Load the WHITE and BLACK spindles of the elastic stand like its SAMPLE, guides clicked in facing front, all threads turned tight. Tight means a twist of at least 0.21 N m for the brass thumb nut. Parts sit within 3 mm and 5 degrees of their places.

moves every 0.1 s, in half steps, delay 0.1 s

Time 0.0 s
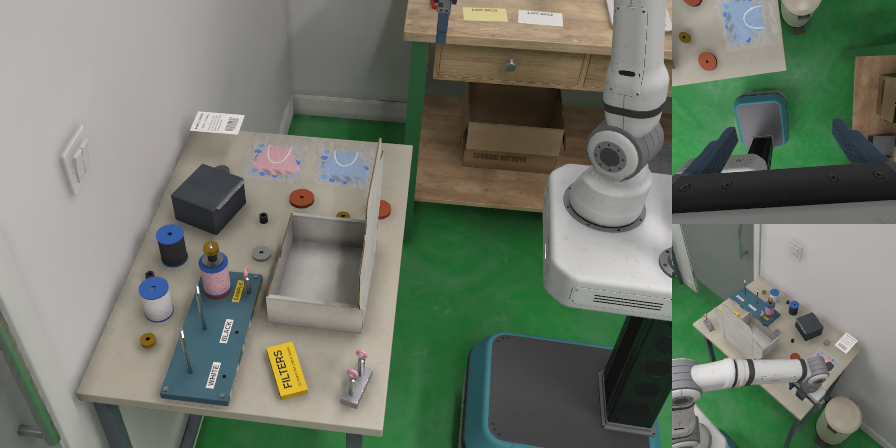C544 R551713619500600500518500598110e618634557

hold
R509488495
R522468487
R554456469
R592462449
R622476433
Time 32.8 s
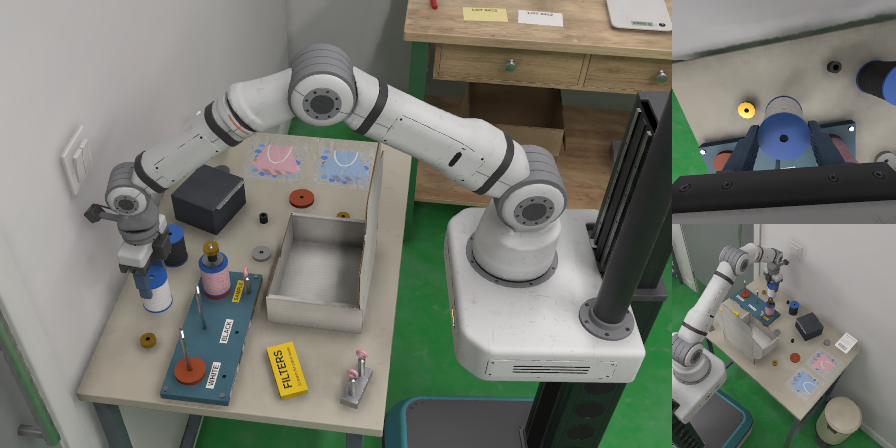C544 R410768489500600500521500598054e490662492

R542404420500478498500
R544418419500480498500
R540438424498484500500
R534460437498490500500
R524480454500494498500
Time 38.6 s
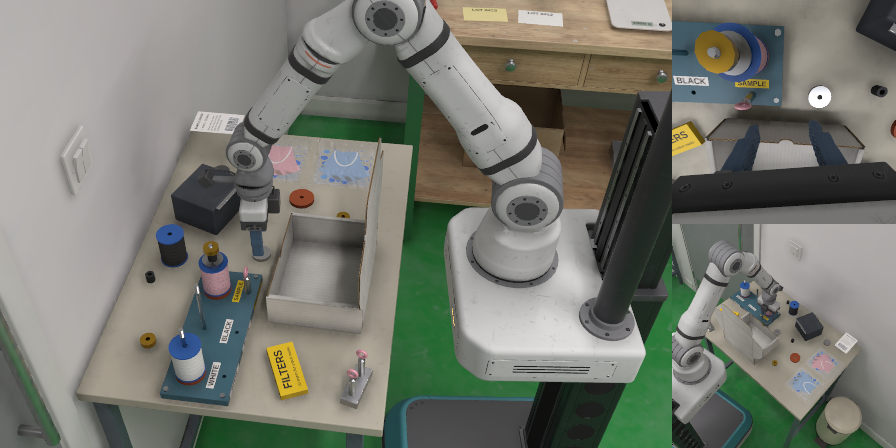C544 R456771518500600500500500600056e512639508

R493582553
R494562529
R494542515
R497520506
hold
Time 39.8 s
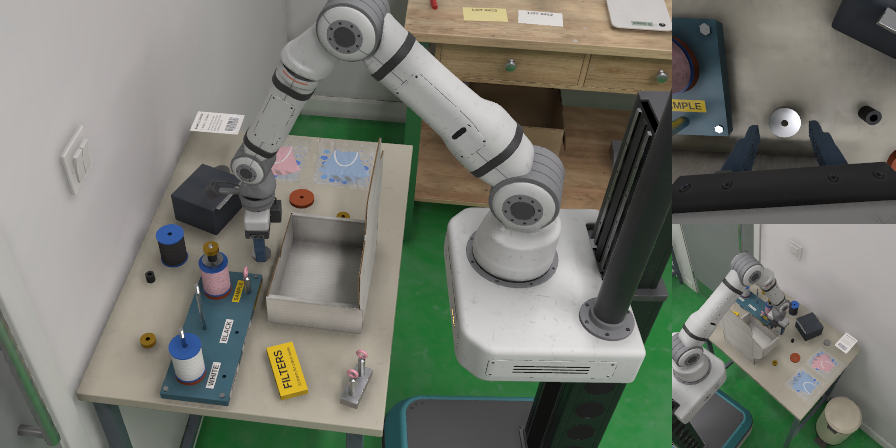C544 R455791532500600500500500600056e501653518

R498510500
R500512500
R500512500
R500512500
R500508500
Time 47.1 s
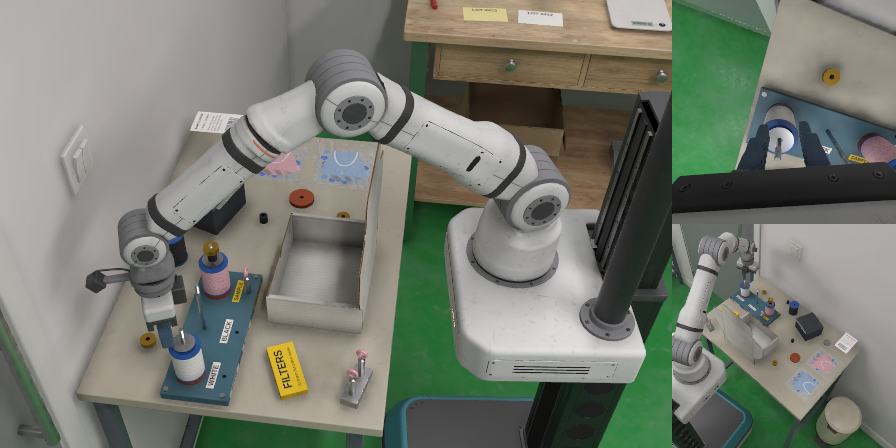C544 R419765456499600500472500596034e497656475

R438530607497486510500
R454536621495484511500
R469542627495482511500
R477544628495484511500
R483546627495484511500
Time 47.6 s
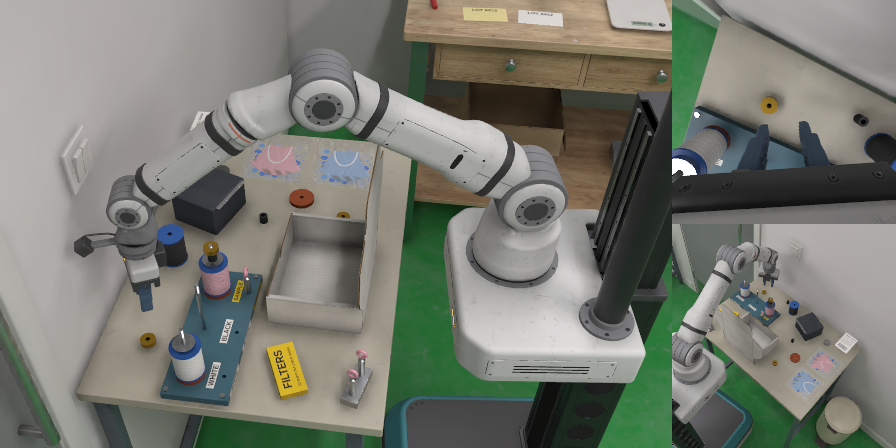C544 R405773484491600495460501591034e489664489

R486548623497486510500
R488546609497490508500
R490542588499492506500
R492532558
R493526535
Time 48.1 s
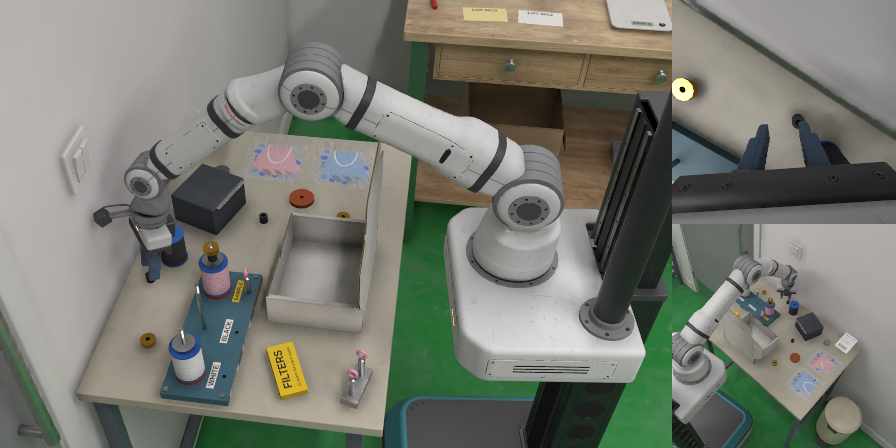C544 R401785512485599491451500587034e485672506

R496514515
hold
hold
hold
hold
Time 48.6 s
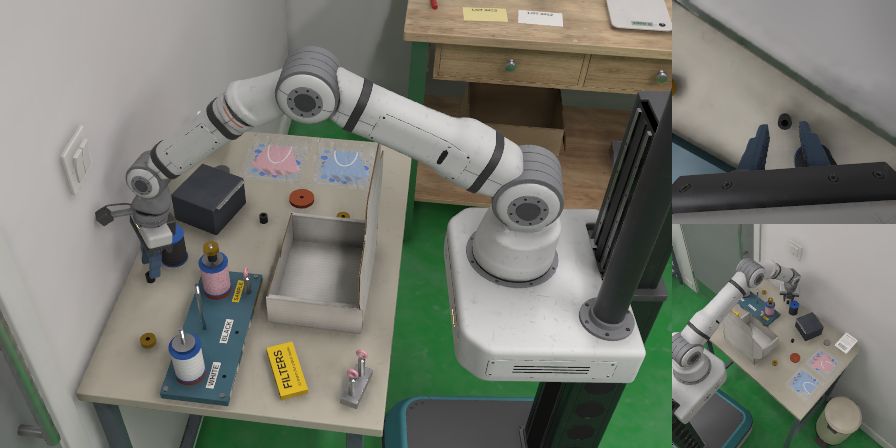C544 R401787514485599492451500587034e484675509

R500502500
R498506500
R496510499
R496512499
R498512498
R498510500
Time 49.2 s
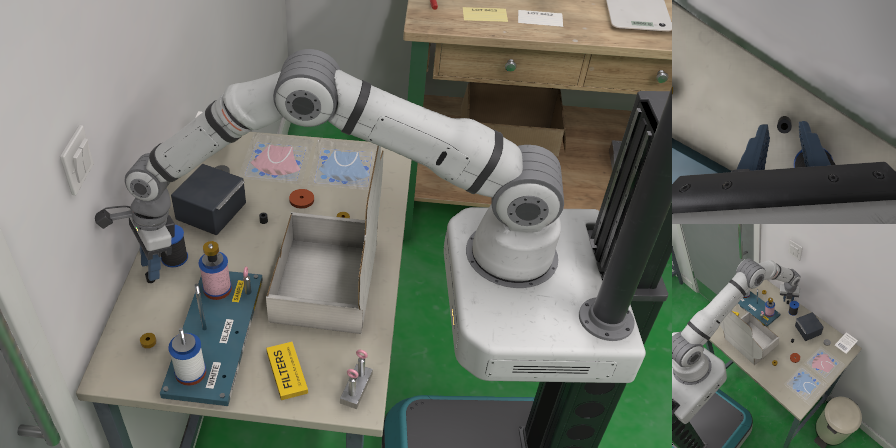C544 R400789514485599492451500587034e483677509

R498510500
R498512498
R498512498
R498512498
R500510500
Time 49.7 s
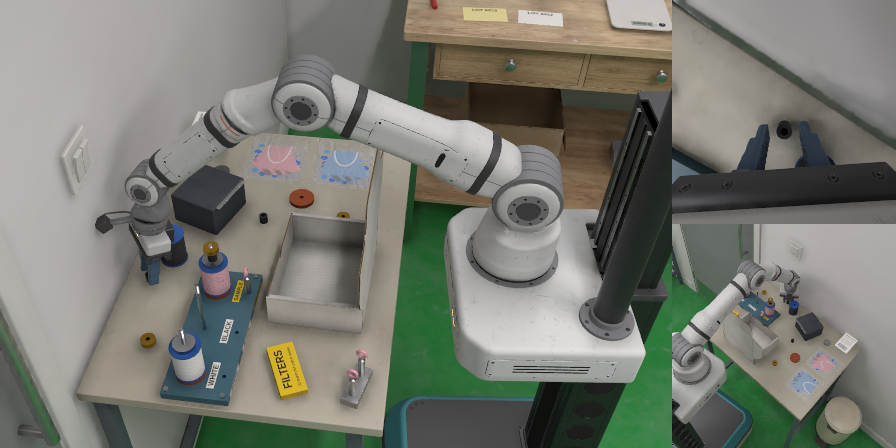C544 R399792514485599492451500587034e482679509

R500506500
hold
hold
R502500500498500500475
hold
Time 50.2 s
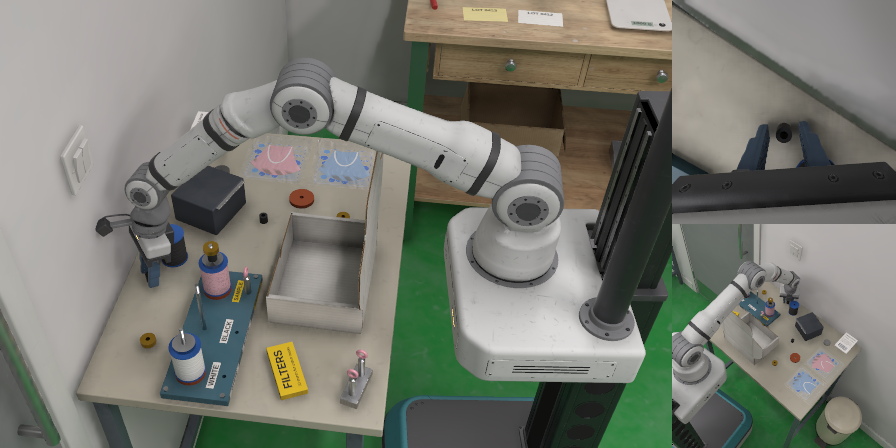C544 R399794514485599492451500587034e482680509

hold
R500498500
hold
hold
hold
R502488498
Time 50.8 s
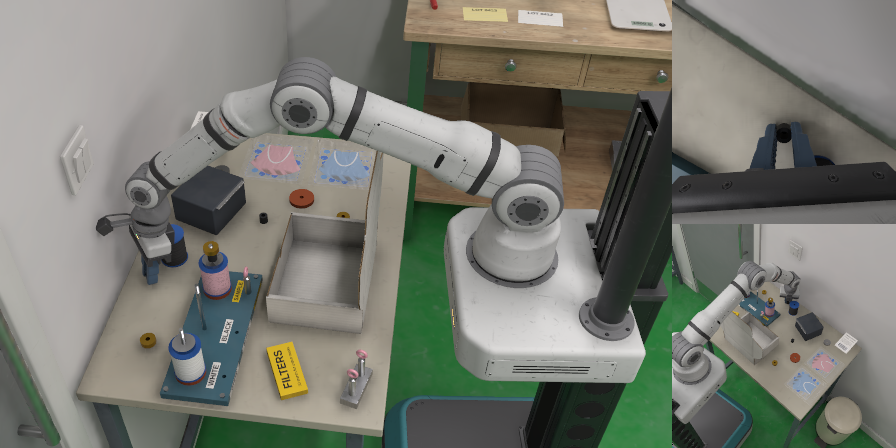C544 R399794514485598491451500587016e482680509

R503472496
R511448478
R524432454
R535418431
R543414418
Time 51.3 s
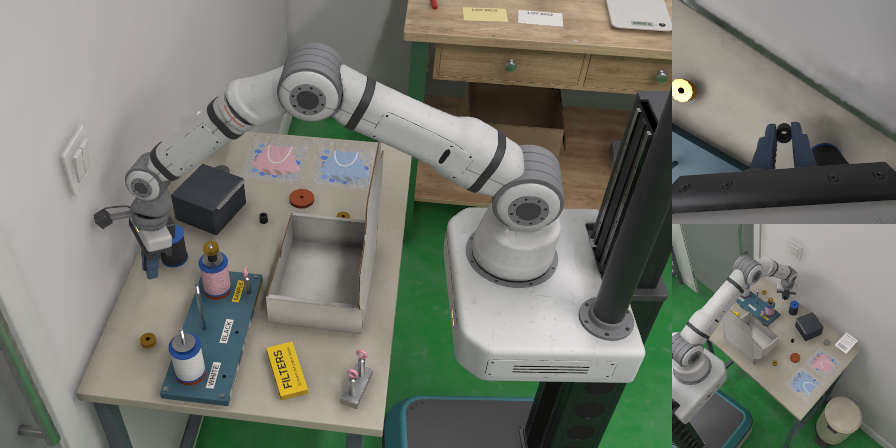C544 R402783508485598491451500587016e485672506

R547414411
R548416407
R549422401
R551428396
R548440393
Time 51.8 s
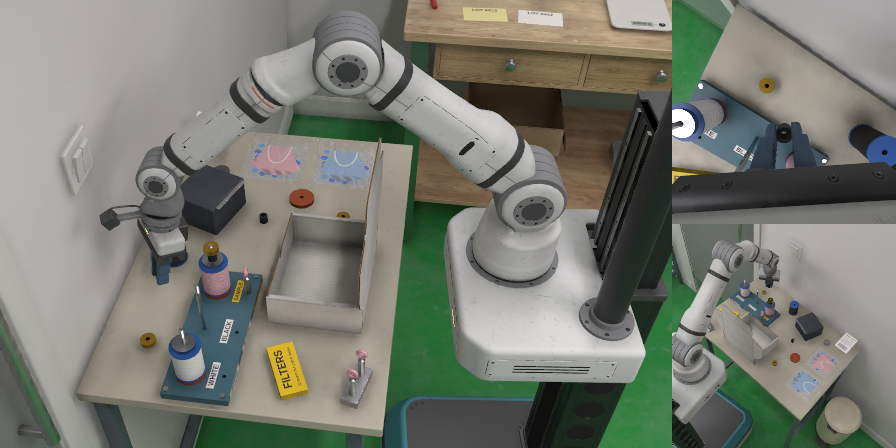C544 R415762484484598491451500587016e498652494

R546452391
R541466398
R534480411
R525492432
R516500453
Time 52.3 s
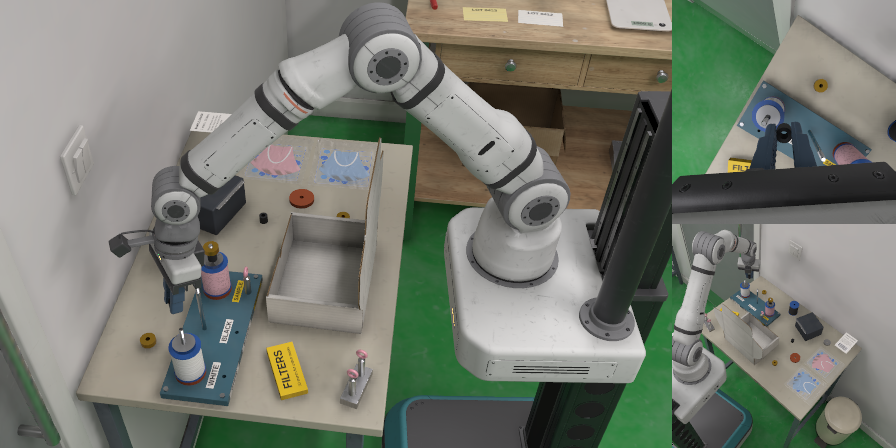C544 R426753459485598491451500587016e509642482

R509502475
R505502489
hold
hold
R500508500502500500500
R500518500
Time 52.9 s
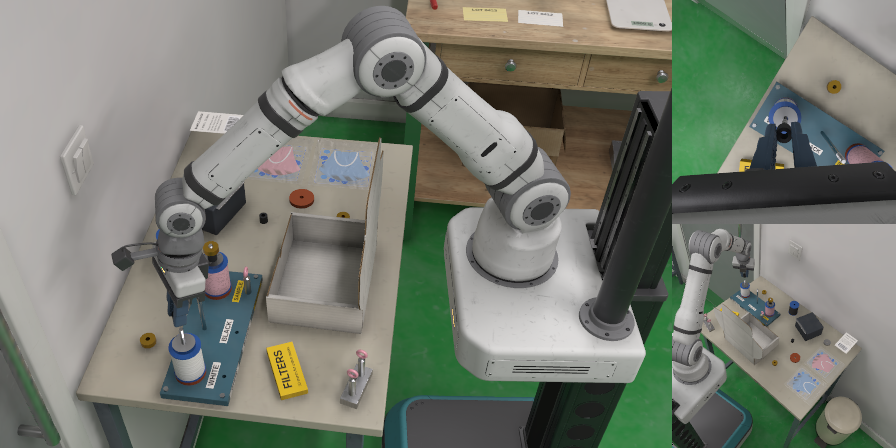C544 R427753455485598491451501587016e510642479

R500522500
R500520500
R500516500
R500512500
R500510500
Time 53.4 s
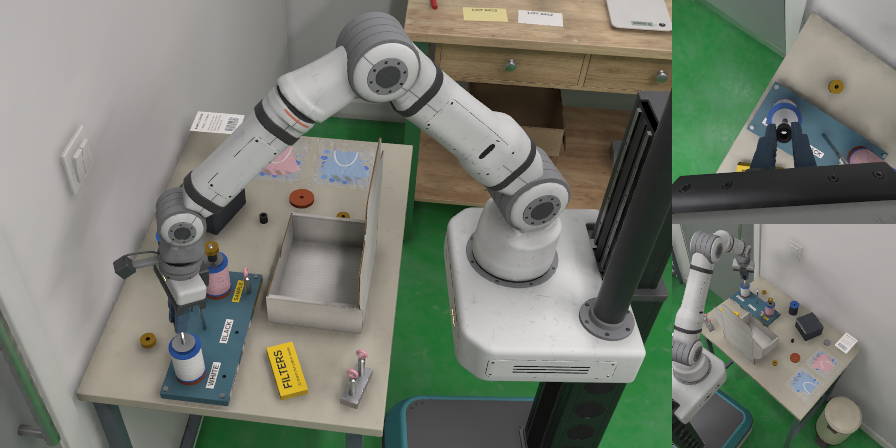C544 R427757455485599492451500587016e508644478

R500508502
R502510500
R500512500
hold
hold
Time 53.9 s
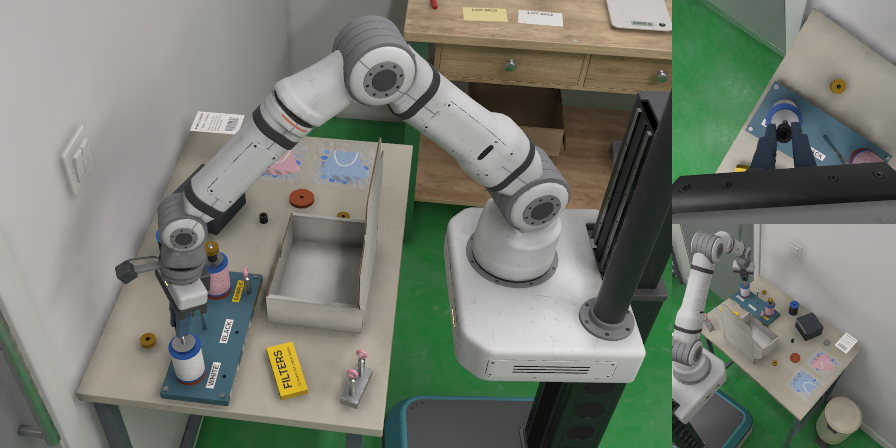C544 R427760455485599492451500587016e507645478

hold
R500518500
R500536500
R500542500
R500530500500500500512
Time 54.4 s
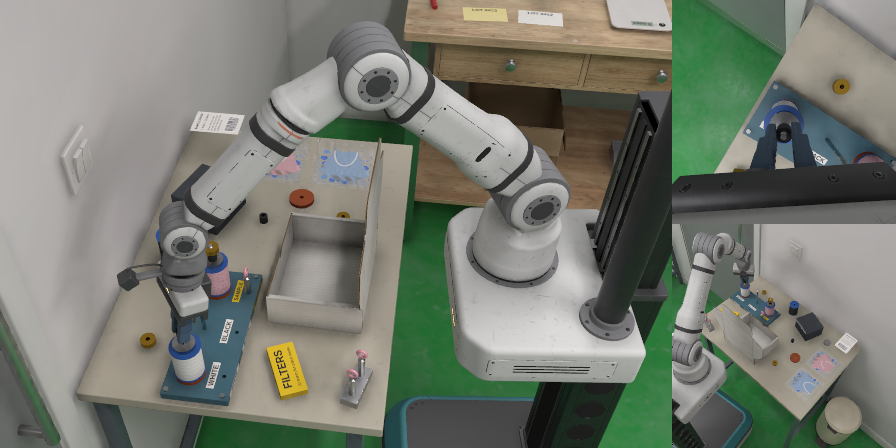C544 R427765455485599492451500587016e505647478

R500516500
R500506500
hold
hold
hold
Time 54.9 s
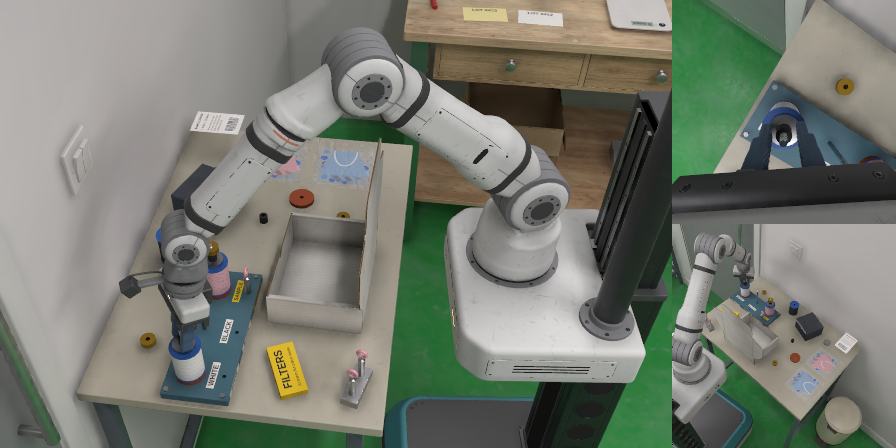C544 R427768455485599492451500587028e503649477

hold
R500480500
R500460500500498500518
R498442502
R493438507
R471446526502494498500
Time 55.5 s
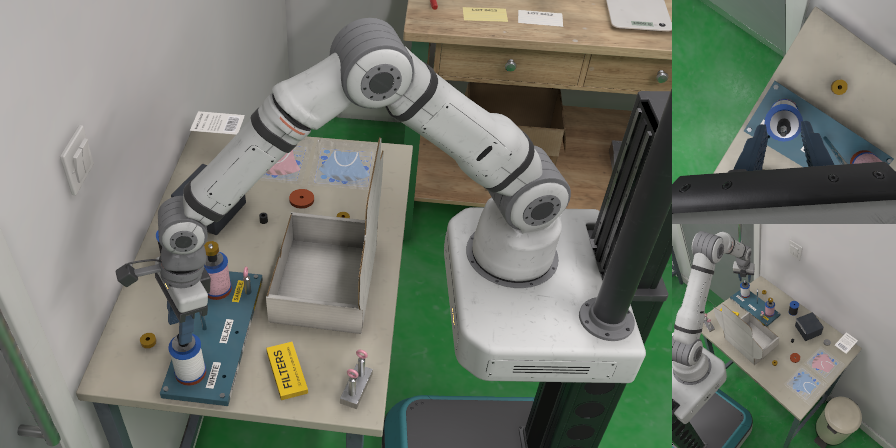C544 R427760455485599492450500587043e506646478

R450470549503490494500
R436520563507484489500
R436566563508480487500
R445602554508476487500
R453614545509476489500
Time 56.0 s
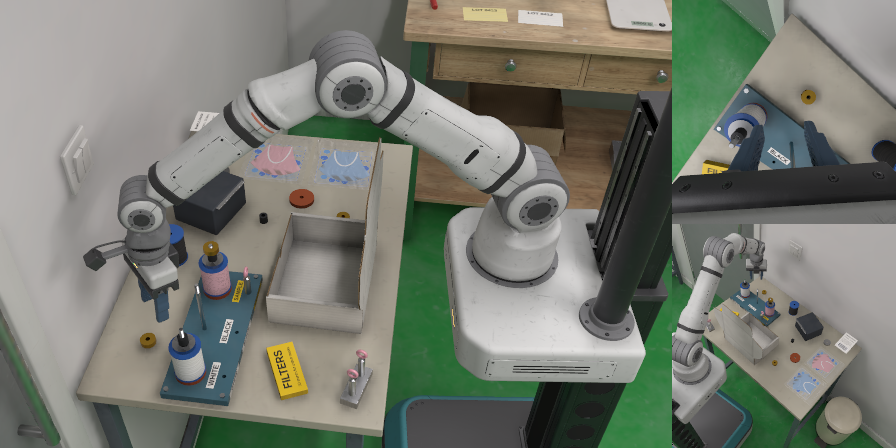C544 R414763467494600495439500580046e498653483

R466612533509480493500
R475598522507486495500
R483572512504492497500
R491548507
R496522503
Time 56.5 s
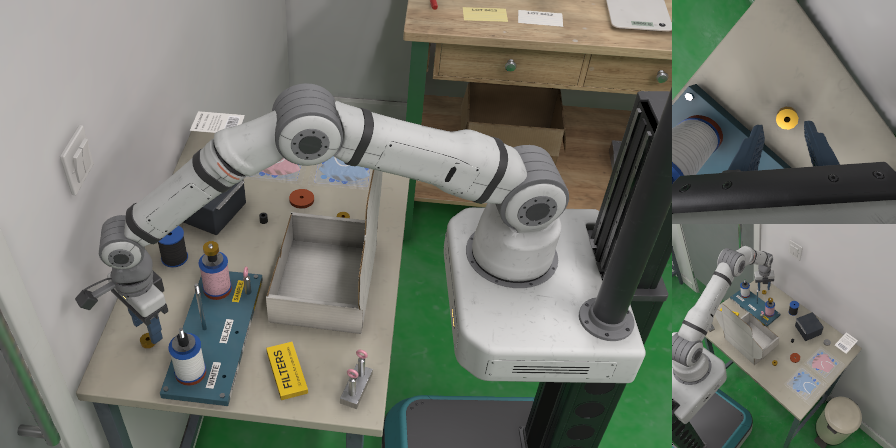C544 R406787474500600500429500571046e483676484

hold
hold
hold
R500500500
R498502500
R498506500
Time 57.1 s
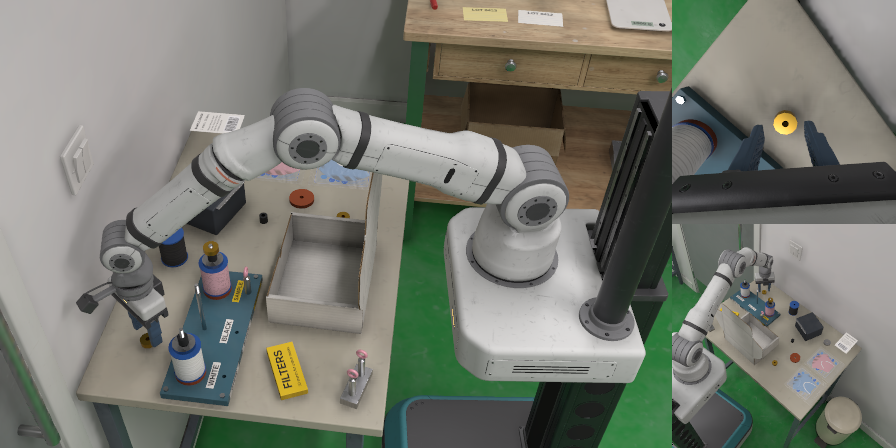C544 R406789474500600500429500571046e482678484

R498510500
R498512500
R498512500
R498512500
R500510500
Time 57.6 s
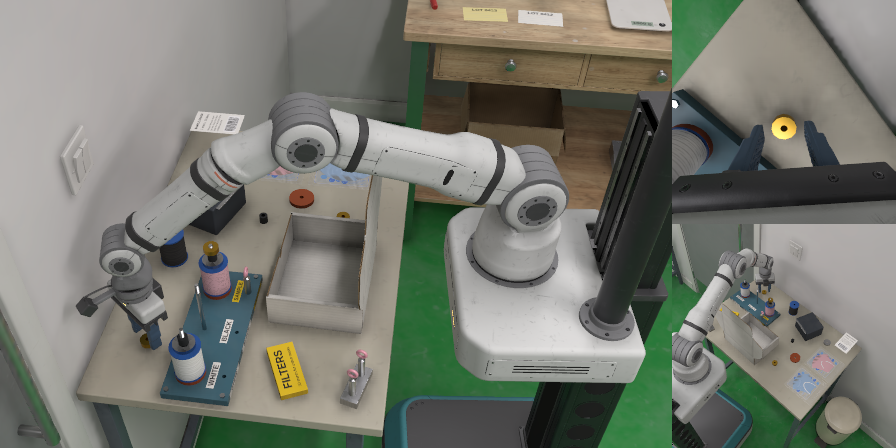C544 R405791474500600500429500571046e481680484

R500510500
R500512500
R500512500
hold
hold
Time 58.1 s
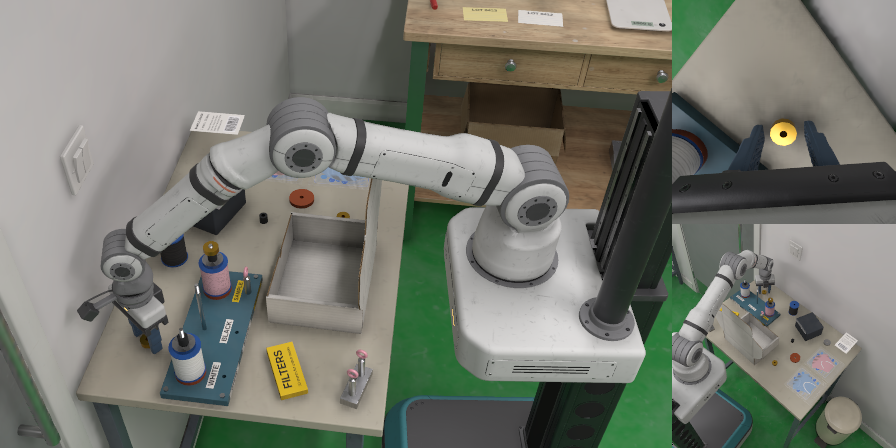C544 R405794474500600500429500571046e481682484

hold
R500500500
R500500500500500500473
hold
hold
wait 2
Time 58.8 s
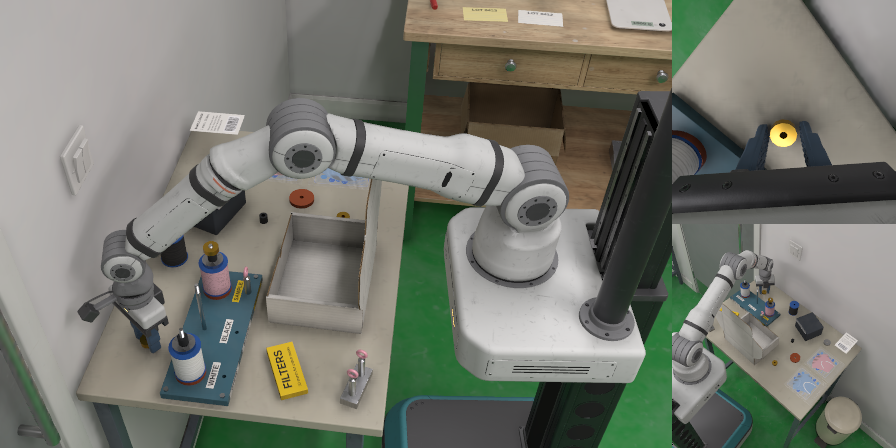C544 R405794474500600500429500571031e481682484

hold
R500496500
R502480498500498500500
R503456496500494500500
R514424484500486500500
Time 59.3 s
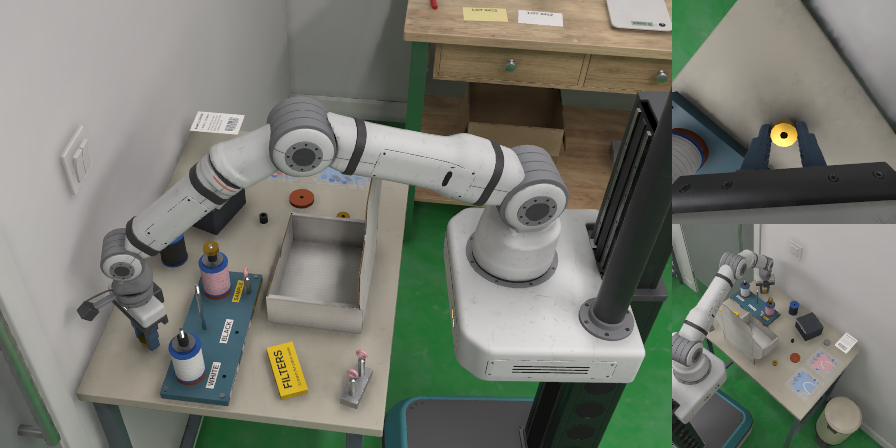C544 R405792474500600500429500570029e481681484

R523400475500476500500
R533388463500466500500
R539386460500460500500
R545388456500458498500
R550396451500458498500
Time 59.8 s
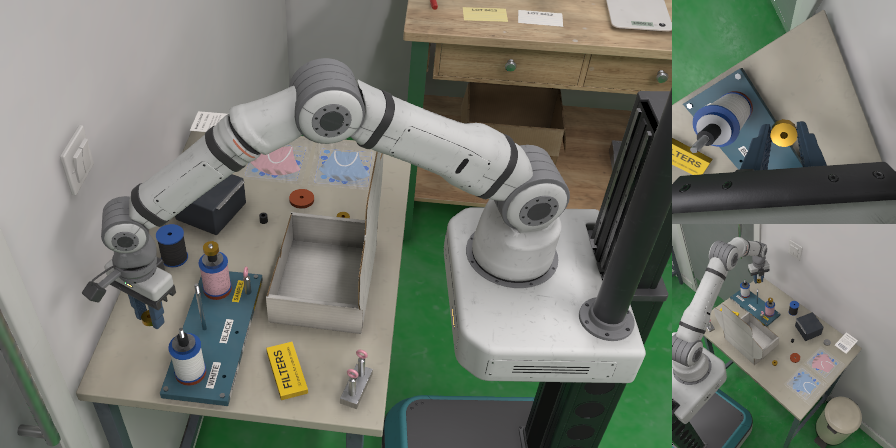C544 R412767466499600500413499549029e490663481

R551418447500466498500
R552442449500474500500
R541470458500484500500
R528488470500490500500
R516498484
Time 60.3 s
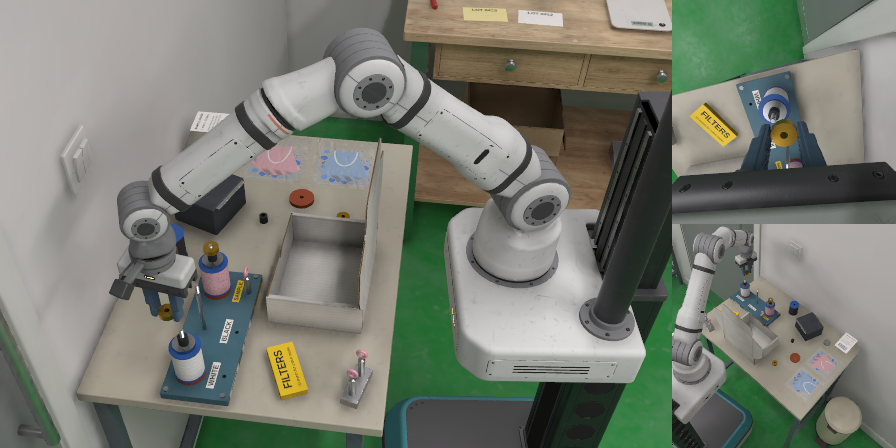C544 R424751454499600500404499527029e503648477

hold
hold
hold
hold
R507516505
R513530510
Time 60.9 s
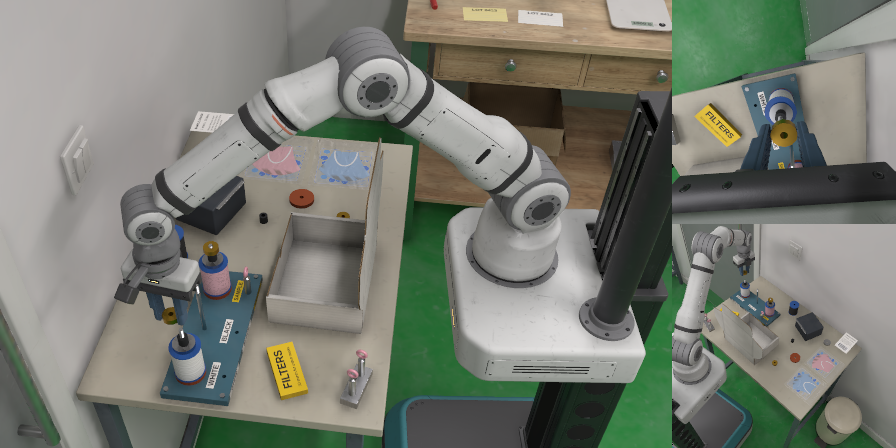C544 R426751453500600500403500526029e504648476

R513536510
R507530505
R502522502
R500514500
R500508500
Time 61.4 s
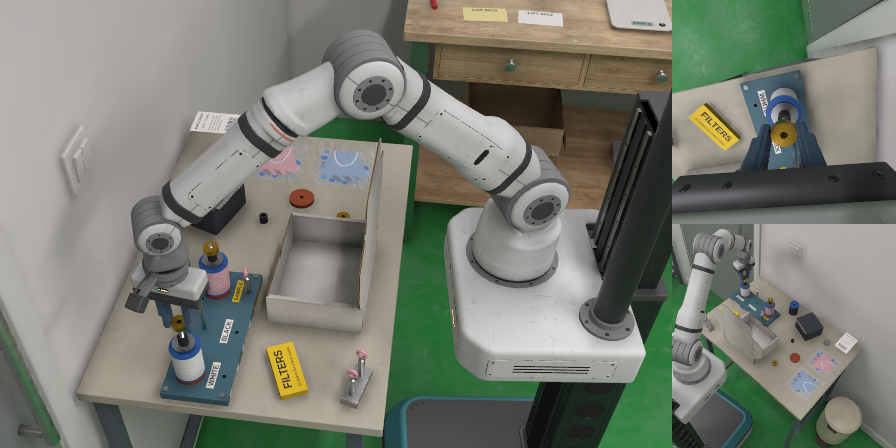C544 R428758455500600500403500526029e503649476

R500508500
R500510500
R500510500
R500506500
hold
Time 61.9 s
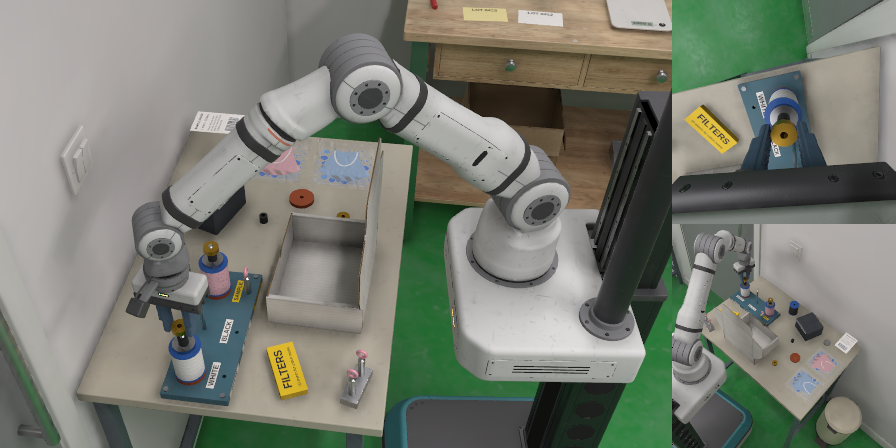C544 R428761455500600500403500526029e502650476

hold
R500504500
R502508500
R502512500
R500510500500506500500
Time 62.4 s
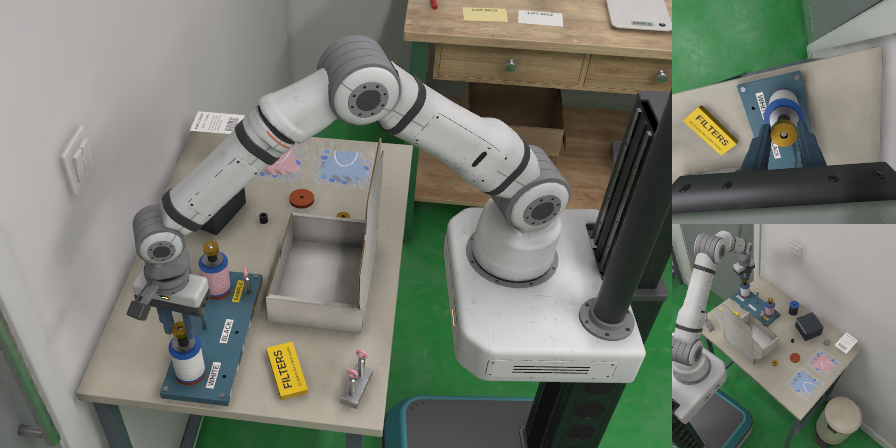C544 R428762455500600500403500526029e501651475

R500506500500530500500
R500504500500562500500
R500504500500592500500
R500504500500610500500
R500504500500620500500
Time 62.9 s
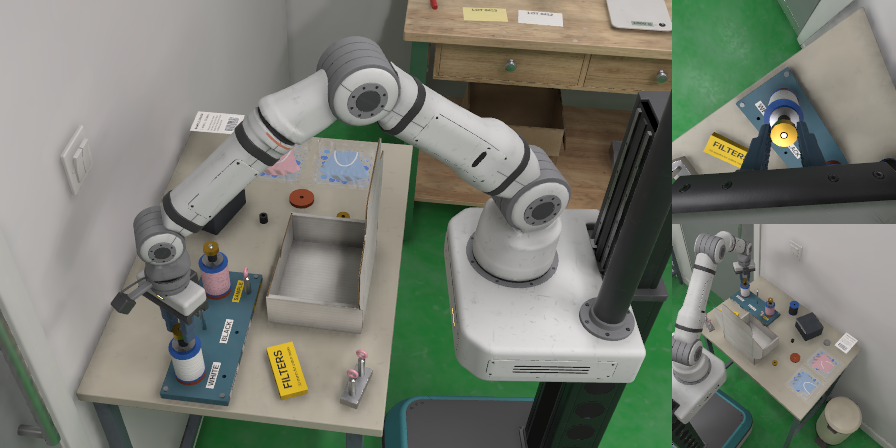C544 R428763455500600500426500567029e501651475

R500504500500622500500
R500504500500622500500
R500504500500622500500
R500504500502622500500
R500504500502624500500
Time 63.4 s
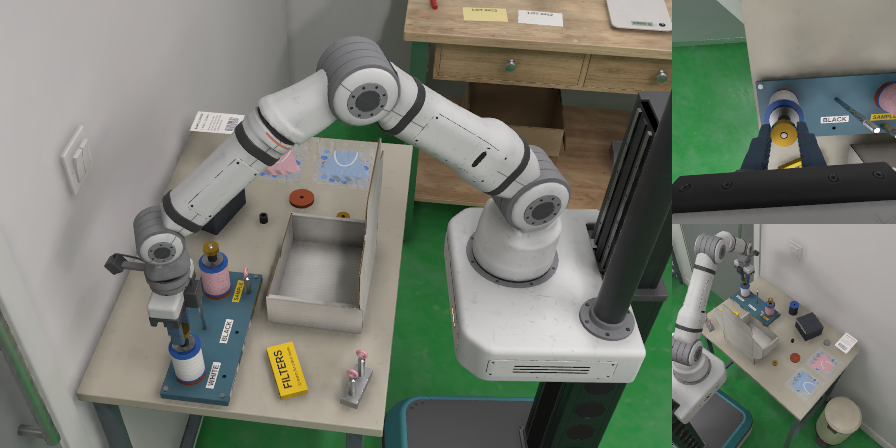C544 R428763455500600500521500598029e501651475

R500504500500624500500
R500504500500622500500
R500504500502622500500
R500504500502622500500
R500504500502622500500
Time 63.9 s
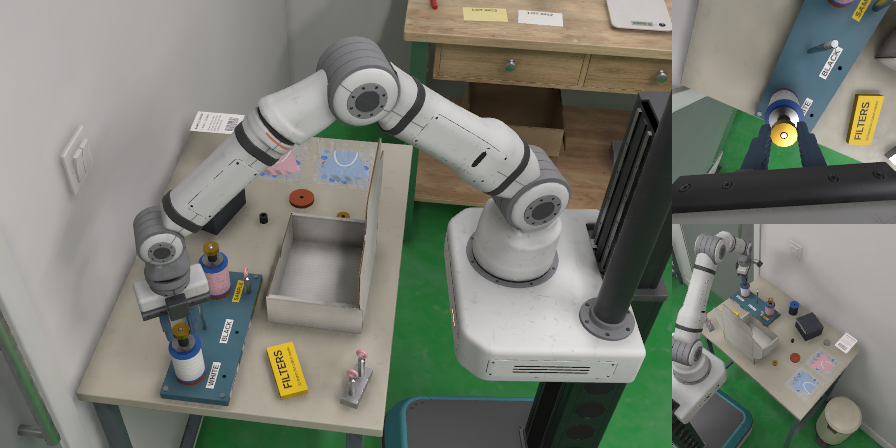C544 R428763455500600500596500529029e501651475

R500504500500622500500
R500504500500622500500
R500504500500620500500
R500504500502602500500
R500504500502578500500
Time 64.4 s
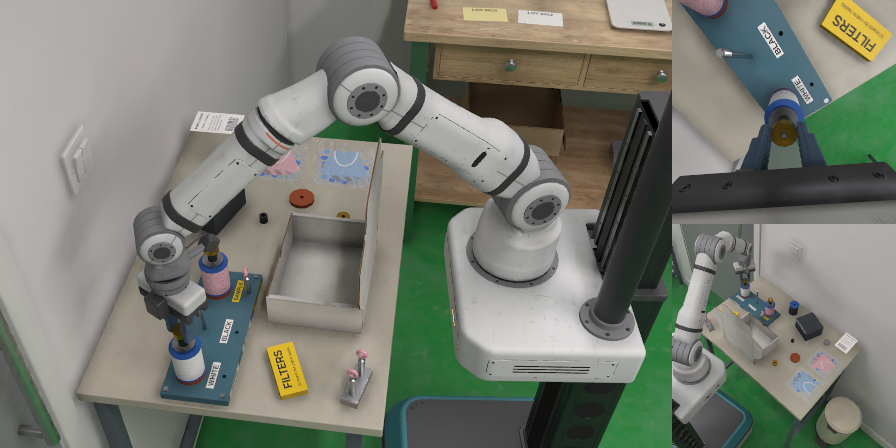C544 R428763455500600500574500433029e501651475

R500504500500544500500
R500504500500518500500
hold
hold
R500500500
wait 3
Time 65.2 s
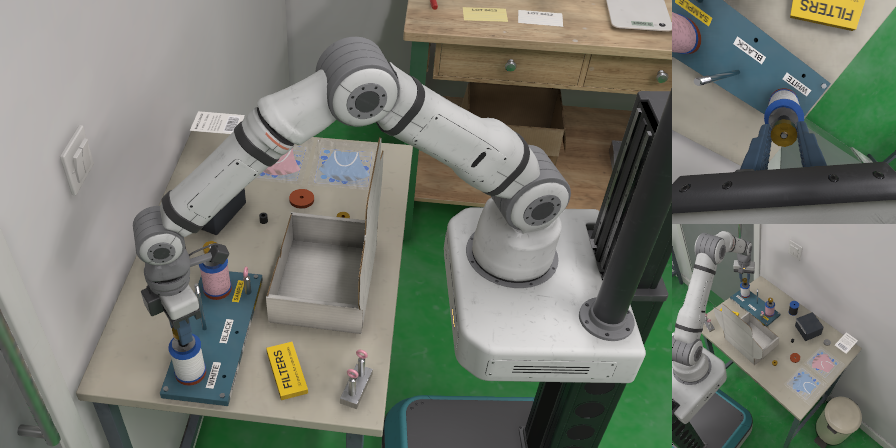C544 R428763455500600500554500416029e501651475

R500500500500500500510
hold
hold
hold
R500500500500498500500
R500500500500476500500
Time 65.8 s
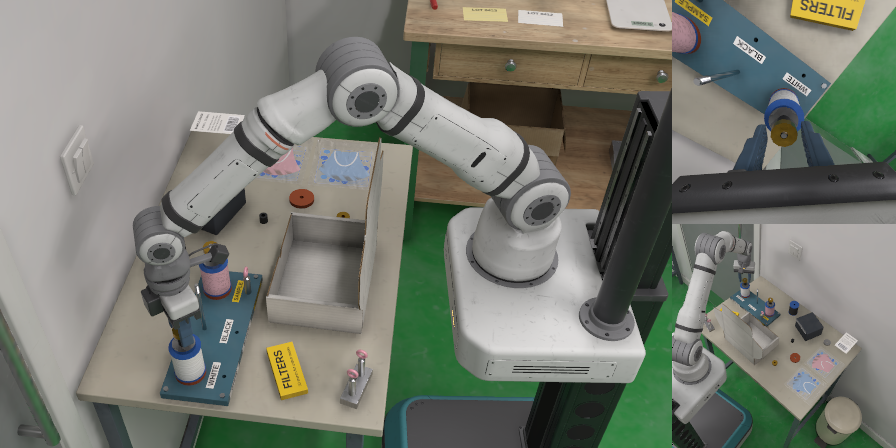C544 R428763455500600500554500416039e501651475

R500502500500446500500
R500502500500416500500
R500502500500394500500
R500500500500384500500
R502500500500380500500
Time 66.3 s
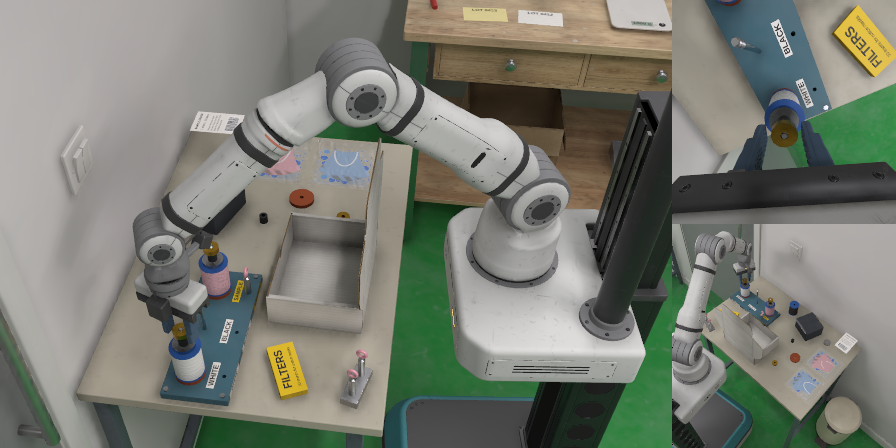C544 R428764455500600500593500464039e501651475

R502500500498380500500
R500500500498380498500
R500498502500380498500
R500500500500380500500
R500500500500380500500
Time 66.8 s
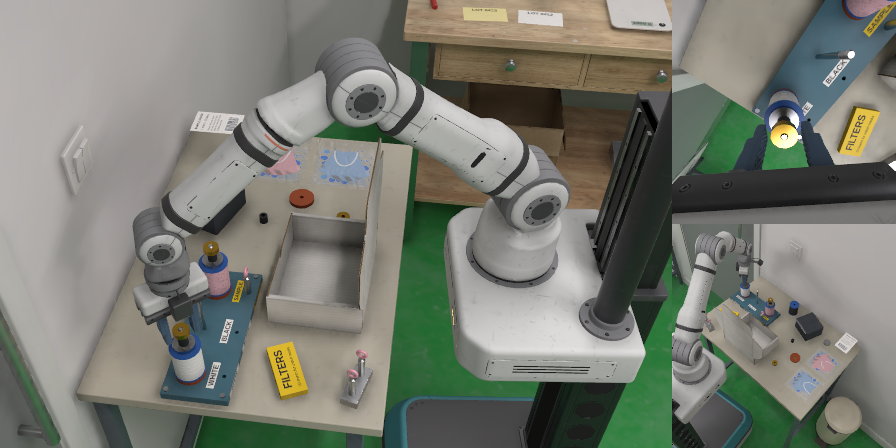C544 R428764455500600500578500563039e501651475

R500500500500382500500
R500500500500382500500
R502498500500380500500
R502498500500380498500
R500500500500380498500
